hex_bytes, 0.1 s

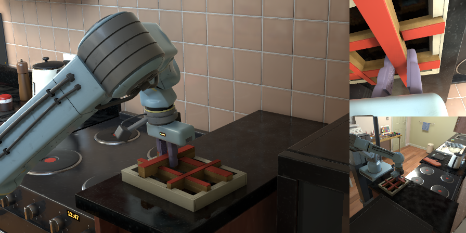R -38 442 1060, 5 100 5, -70 0 71, 19. Camera 1471, -1 31 95, 100 4 0

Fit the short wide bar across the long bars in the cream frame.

802801830800800800FFF
